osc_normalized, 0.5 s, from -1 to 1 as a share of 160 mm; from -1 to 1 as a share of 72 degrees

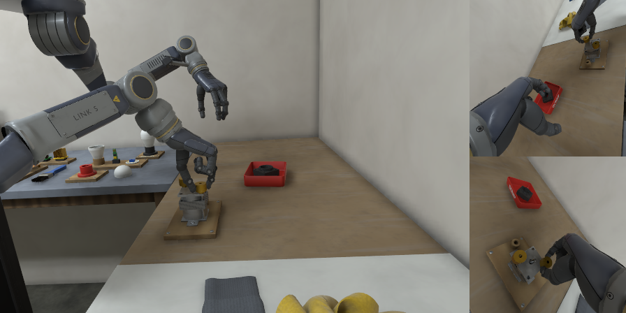R 414 179 96, -1 0 -100, 74 67 -1, 8, tips 15 32 124, 16 65 124, 7 45 63, -10 42 56, -22 41 51. L 321 500 206, 0 0 -100, -88 48 0, 74, tips 15 -2 124, 24 -92 126, 6 -91 126, -10 -40 66, -21 -39 59. Base. Camera 692 -389 326, -31 91 -26, 95 30 -6

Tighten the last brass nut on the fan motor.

[0.006, 0.000, -0.001, 0.007, -0.002, -0.684, 1.00, -0.009, -0.077, 0.031, -0.007, 0.064, 0.023, 0.000, 0.000, 0.000, 0.002, 0.008, -0.001, 0.000, 0.000, 0.000, 0.000, 0.003, -0.001, 0.000, 0.000, 0.000, -0.54, 0.000, 0.000, 0.000, 0.000, 0.000, 0.000, 0.000, 0.000, 0.000, 0.000, 0.000, 0.000, 0.000, 0.000, 0.000, 0.000, 0.000, 0.000]
